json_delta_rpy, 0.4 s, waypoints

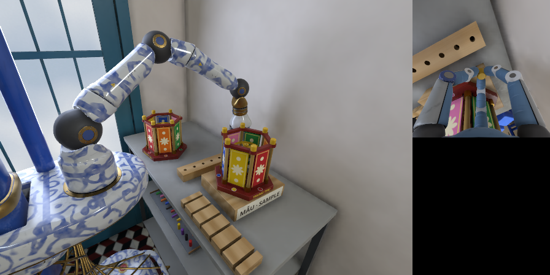R 639 -59 118, 15 -2 -99, 53 -84 10, 12, tips 0 -14 146, 13 7 146, -13 7 146. Base. Camera 53 -596 542, 52 72 -46, 81 -58 2

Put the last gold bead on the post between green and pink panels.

{"arm": {"position": {"x": -60.9, "y": 116.5, "z": 61.8}, "rotation": {"roll": 1.6, "pitch": 1.5, "yaw": 10.8}, "grip": 0.00, "thumb": {"thumb_x": 0.0, "thumb_y": 7.9, "thumb_z": -3.7}, "index": {"index_x": -11.0, "index_y": -5.4, "index_z": -5.7}, "middle": {"middle_x": 11.1, "middle_y": -6.5, "middle_z": -5.8}}}
